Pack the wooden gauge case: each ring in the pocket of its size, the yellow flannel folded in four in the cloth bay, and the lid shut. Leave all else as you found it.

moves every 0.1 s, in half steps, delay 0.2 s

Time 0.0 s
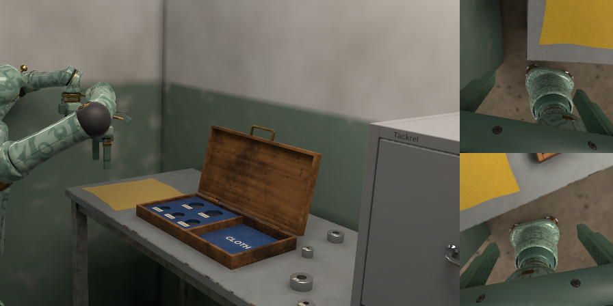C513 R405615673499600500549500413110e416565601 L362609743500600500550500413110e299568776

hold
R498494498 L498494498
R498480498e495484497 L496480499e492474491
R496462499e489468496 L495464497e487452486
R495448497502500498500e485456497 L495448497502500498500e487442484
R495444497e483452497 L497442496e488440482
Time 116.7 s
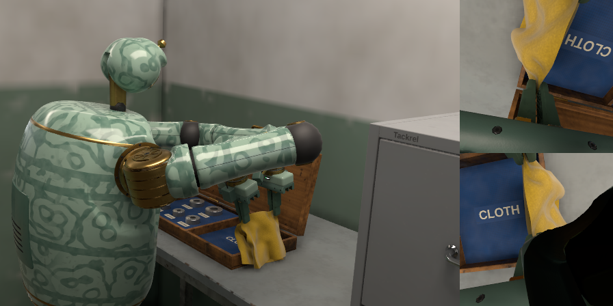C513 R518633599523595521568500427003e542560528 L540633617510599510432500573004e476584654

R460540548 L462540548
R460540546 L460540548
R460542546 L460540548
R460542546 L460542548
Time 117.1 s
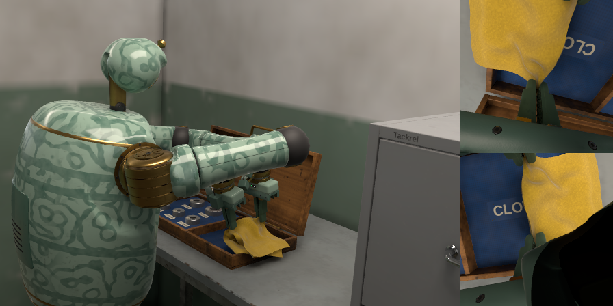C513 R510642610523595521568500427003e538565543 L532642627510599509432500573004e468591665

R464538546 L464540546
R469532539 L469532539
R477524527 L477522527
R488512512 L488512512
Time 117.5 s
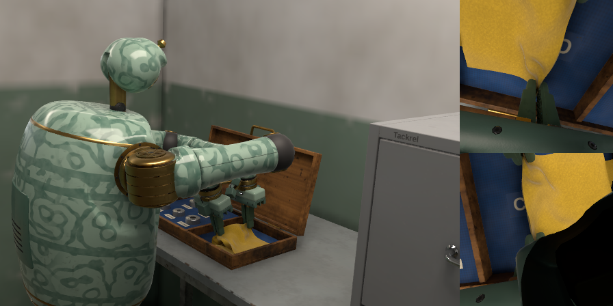C513 R501651620523595521568500427003e532572555 L523651638510599509432500573004e458597673

L496504503
hold
hold
hold
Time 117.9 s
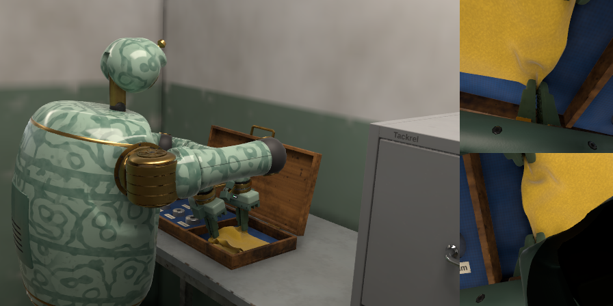C513 R498654624523595521568500427003e529575559 L520655642510599509432500573004e454599675

hold
R500500500500500500521 L500500500500500500520
hold
hold
hold
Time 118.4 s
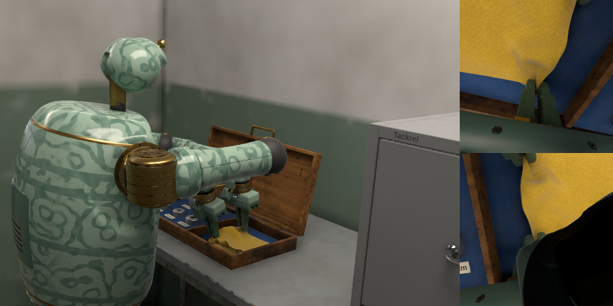C513 R498654624523595521568500427024e529575559 L520655642510599509432500573024e454599675

R494496503 L494494503
R487490515 L487488515
R480476522 L482476522
R482460522 L481460520
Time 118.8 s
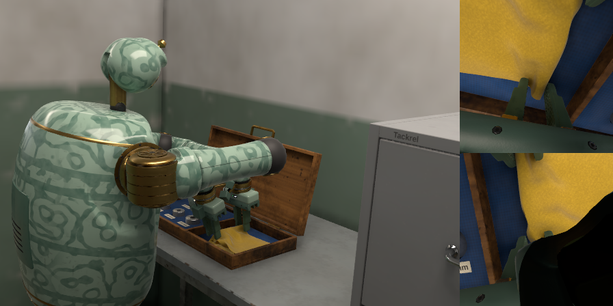C513 R497653625522595521568500427024e528575560 L519654643510599510432500573024e452598676

R487442515 L485444515
R489428508 L492428510
R493428505 L495426505
R496444503 L496442501
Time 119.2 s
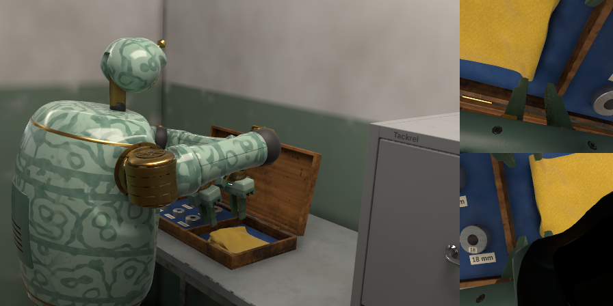C513 R494642629523595521568500427024e525567562 L516642647510599509432500573024e450591680

R500464500 L498464500
R500484500
L500496500
hold
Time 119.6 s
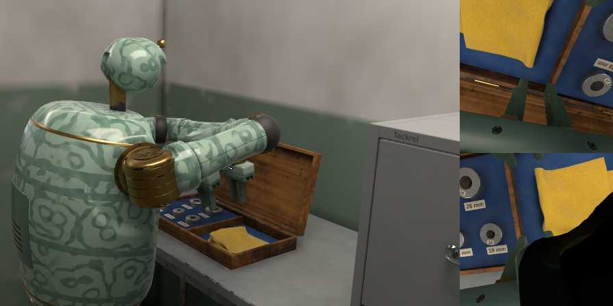C513 R494634629523595521568500427024e524562562 L516634647510599509432500573024e450585681

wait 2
B500500501
B499496510
B497489527
B496483542
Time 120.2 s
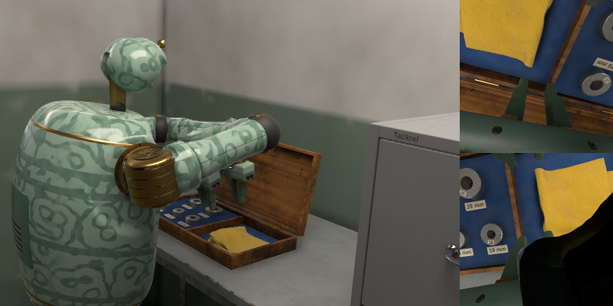C513 R494634629522595521568500427024e524562562 L516634647510599509432500573024e450585681

B495481549
R500498498 B496483544
Re502506500 B497489530
hold
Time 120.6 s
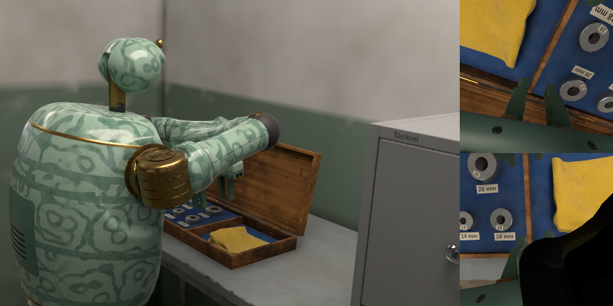C513 R486634631520595524577500436024e525562567 L505634651509599511423500564024e438585677

hold
hold
hold
hold
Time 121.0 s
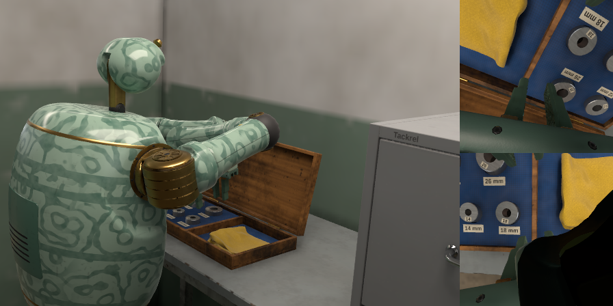C513 R483634631519595524579500439024e525563569 L502634652508599511421500561024e432585675

R502490502501494496500 L492498501500494500500
R507482505502488491500 L483496505500486500500
R512472508504482487500 L471494510498476498500
R514462512503476483500 L463494511498468498500
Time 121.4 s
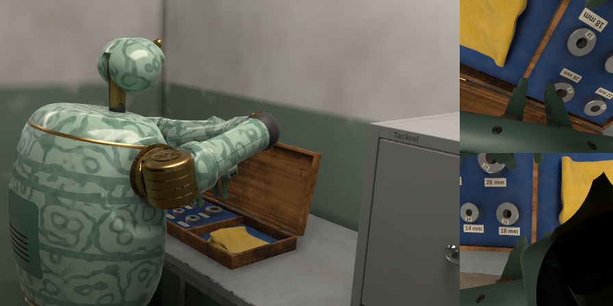C513 R484632631520595525581499441024e525562569 L501634653508599511419500559024e431585675

R517456515504472479500 L459494512498464498500
R519456515506472478500 L460492514498464498500
R519456515506472478500 L458492514498464498500
R519454515504470479500 L458492514498462498500
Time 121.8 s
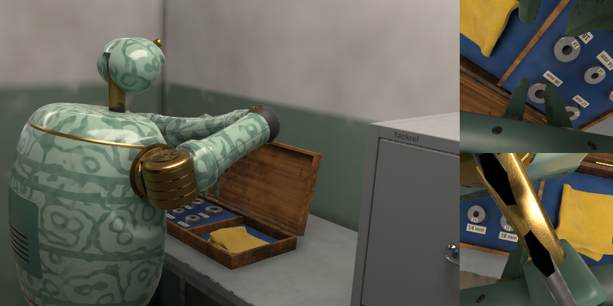C513 R488623635528590534590488459024e525557568 L492632656507599511406502535024e423582678

R517454513504470479500 L460492514498462500500
R517454515506472478500 L459494512496464501500
R519456515506472478500 L458494512498464498500
R517456515504472479503 L458492514498464498500
